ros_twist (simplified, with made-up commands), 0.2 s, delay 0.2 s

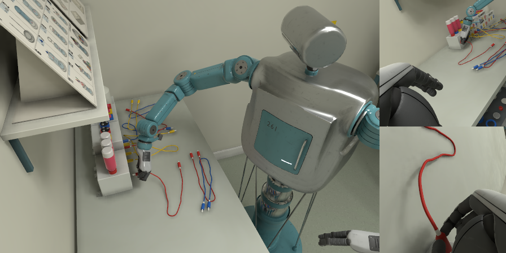R 497 -415 48, 33 -34 -88, 39 90 -21, 3, tips 18 34 106, 18 57 108, 7 45 62. L 292 327 250, -18 -34 -92, -64 75 -15, 96, tips 15 12 123, 21 -106 124, 4 -106 125. Base. Camera 854 321 978, -51 -57 -64, -74 67 0

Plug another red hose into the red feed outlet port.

right_twist: {linear: {x: 0.007, y: 0.004, z: -0.002}, angular: {x: 0.09, y: 0.19, z: 0.14}}
right_gripper: {position: 0.001}
right_thumb: {thumb_x: 0.000, thumb_y: 0.000, thumb_z: 0.000}
right_index: {index_x: 0.000, index_y: 0.000, index_z: 0.000}
right_middle: {middle_x: 0.000, middle_y: 0.000, middle_z: 0.000}
left_twist: {linear: {x: 0.000, y: 0.000, z: 0.000}, angular: {x: 0.00, y: 0.00, z: 0.00}}
left_gripper: {position: 0.096}
left_thumb: {thumb_x: 0.000, thumb_y: 0.000, thumb_z: 0.000}
left_index: {index_x: 0.000, index_y: 0.000, index_z: 0.000}
left_middle: {middle_x: 0.000, middle_y: 0.000, middle_z: 0.000}
cmd_vel: {linear: {x: 0.000, y: 0.000}, angular: {z: 0.00}}
